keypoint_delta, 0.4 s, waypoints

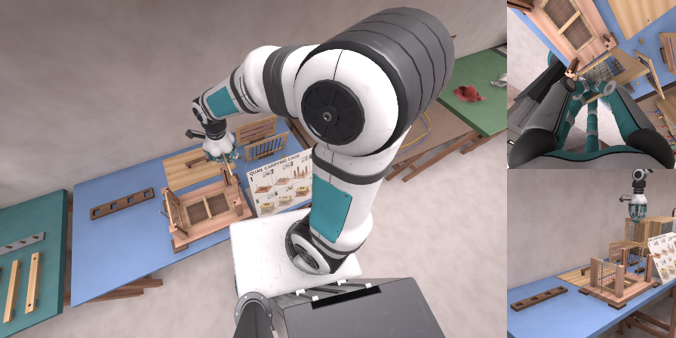R -113 616 396, 1 100 1, 92 -1 39, 18, tips 0 -12 146, 8 -2 147, 11 17 147, -10 17 146, -7 -1 150. Base. Camera 1004, 0 87 50, 100 0 0

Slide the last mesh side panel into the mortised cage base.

R499505485514500506485500494t500503498i496503497m498495498r501495499l506505497 B500500500
